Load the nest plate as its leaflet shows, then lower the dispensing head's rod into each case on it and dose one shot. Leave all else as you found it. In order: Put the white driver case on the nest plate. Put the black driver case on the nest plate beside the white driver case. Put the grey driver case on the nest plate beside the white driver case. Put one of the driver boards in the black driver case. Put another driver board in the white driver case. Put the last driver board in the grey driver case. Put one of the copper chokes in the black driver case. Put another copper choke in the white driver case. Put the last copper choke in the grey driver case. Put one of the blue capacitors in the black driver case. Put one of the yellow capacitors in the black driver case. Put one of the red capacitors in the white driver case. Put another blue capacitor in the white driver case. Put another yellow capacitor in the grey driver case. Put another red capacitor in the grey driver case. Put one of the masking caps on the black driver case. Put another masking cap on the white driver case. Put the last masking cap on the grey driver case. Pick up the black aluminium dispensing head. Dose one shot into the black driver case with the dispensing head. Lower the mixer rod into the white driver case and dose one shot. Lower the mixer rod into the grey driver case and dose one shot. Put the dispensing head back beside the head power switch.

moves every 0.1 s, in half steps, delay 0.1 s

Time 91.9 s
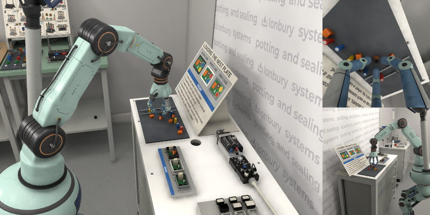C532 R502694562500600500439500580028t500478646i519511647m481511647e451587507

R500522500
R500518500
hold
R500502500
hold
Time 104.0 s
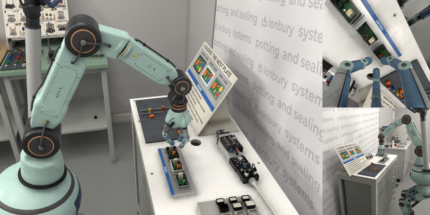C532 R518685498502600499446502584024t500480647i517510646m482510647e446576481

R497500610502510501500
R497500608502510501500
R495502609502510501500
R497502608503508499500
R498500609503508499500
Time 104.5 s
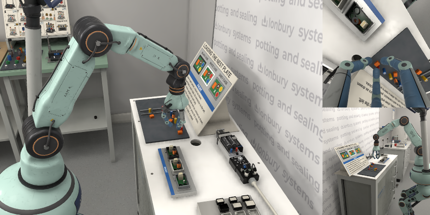C532 R517685528500600498454502589024t500480647i517510646m482510647e450580492

R497502603502510501500
R497506596502514501500
R499510590502512501500
R498516580
R498522561
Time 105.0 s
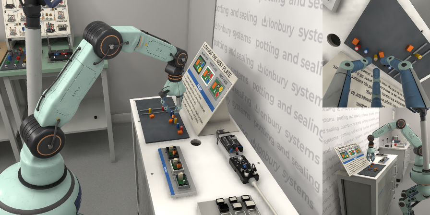C532 R516686555500600499463501593024t500480647i517510646m482510647e455589505

R498528539
R500522519
R501510506
hold
hold
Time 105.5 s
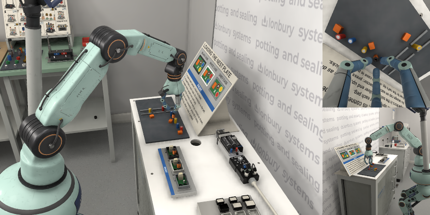C532 R516691565500600499463501593024t500480647i517510646m482510647e458594511

hold
hold
R500508500500494500500t500497500i502501500m498501500
R501516498502488501500
R503524499502490501500t500498500
R503526499
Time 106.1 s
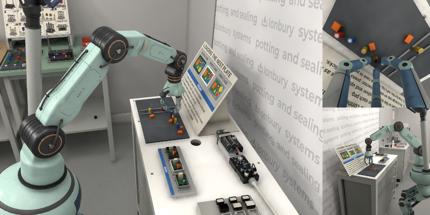C532 R516693565499600500458500591028t500478647i519511646m481511647e458595511

R500524500
R500520500
hold
hold
hold
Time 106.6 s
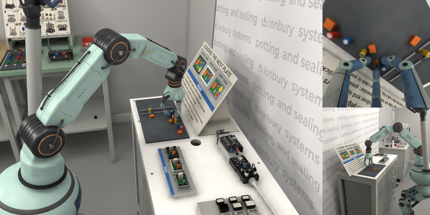C532 R516698565499600500458500591029t500477647i519511646m481511647e460597512

hold
Rt500505500i496498500m504497500
hold
Rt500505500i496498500m505497500
Rt500505500i496498500m505497500
Rt500505500i496498500m505497500
Rt500505500i496497500m505497500
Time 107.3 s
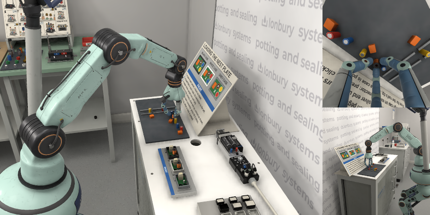C532 R516698565499600500458500591017t500484647i515509646m485508647e460596512

Rt500505500i496497500m505497500
Rt500502499i498498499m504498498
Rt500504497i494497496m507496495
hold
Rm505497497
